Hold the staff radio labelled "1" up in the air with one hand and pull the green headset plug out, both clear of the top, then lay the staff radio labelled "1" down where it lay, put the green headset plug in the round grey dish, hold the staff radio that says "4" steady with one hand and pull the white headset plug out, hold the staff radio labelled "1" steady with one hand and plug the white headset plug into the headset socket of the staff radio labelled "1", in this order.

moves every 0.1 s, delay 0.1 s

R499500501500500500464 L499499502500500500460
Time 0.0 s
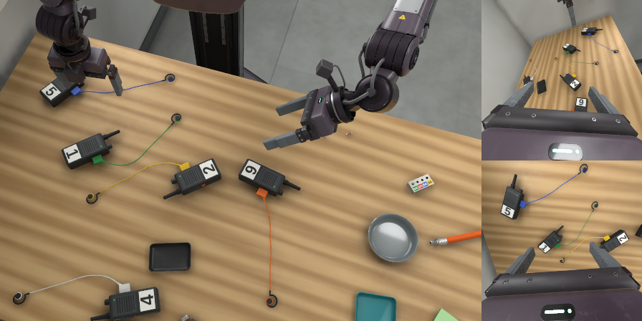C566 R416723398500600500599500483110e363642450 L515708365417555498526542587110e596661446

R499501501500498500500 L496501502500499501460
R498502501501496501500e505495498 L491504501499497503460
R496504500502491503500e511489497 L483510501498492506460
R494507498503485504500e514489493 L473517500497488510460
R494509498503482505500 L467520501497487512460
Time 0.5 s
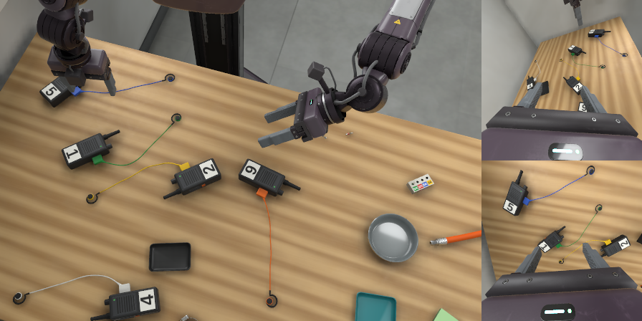C566 R414725397496600503600504497074e367639448 L507713364413547487512546588063e600674447

R493509497503482505500 L466520503498487512500e501574504
R492510497504482505500e517492489 L466519506499489511500e496561506
R491511497504480506500e523487490 L466519516502494510500e494539505
R491511497504477507500e523490488 L464517528505501510500e495524501
R490512496505476507500e520495486 L465514540510509508500
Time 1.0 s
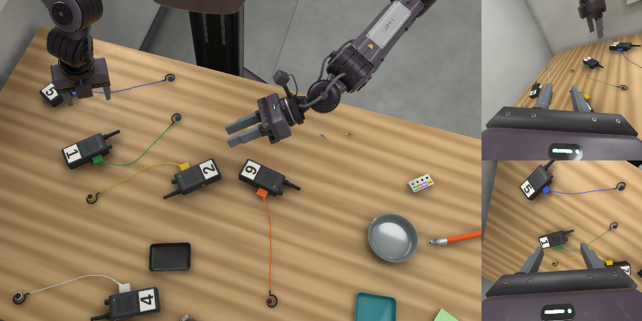C566 R410731395482598507592514536074e377634443 L488724370407529476490544589037e598702449

R490513495505475507500e519498486 L467510548512516506500
R490513495505475507500e518499487 L468510544513517502500
R490513495505476507500e514503486 L468511533513516498500
R490512495504476507500 L469513512511512492500e467535460
R491512495504476506500 L469516492509507486500e459528449
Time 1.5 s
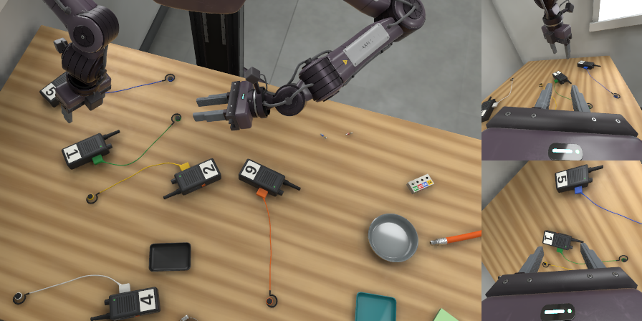C566 R405739392467594504563519576074e385634436 L470731388405530508515521597037e588718437

R491512494505476506500 L468517477508503480500e452513439
R491512494505476507500 L469517467506501477500
R491513494505476507500 L474514469504500479500e453483444
R491513495505476507500 L480510476503500483500e465473457
R492511495504476507500e503509491 L489506485501499489500e479477473
